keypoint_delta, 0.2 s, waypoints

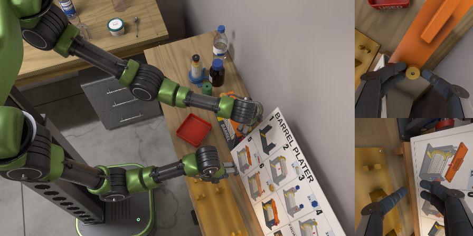R 114 1234 427, 62 77 18, 74 -64 21, 23, tips 0 -21 145, 12 20 146, -12 19 147. L 200 1191 603, 0 100 0, 69 0 73, 31, tips 0 25 145, 12 -23 147, -12 -23 147. Base. Camera 1356, -6 87 48, 100 7 0

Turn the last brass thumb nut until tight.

R500500500497503499504497501t500499500i500501501m500500500 L500500500495500494505500505t500498499i500502499m500502499 B500500500
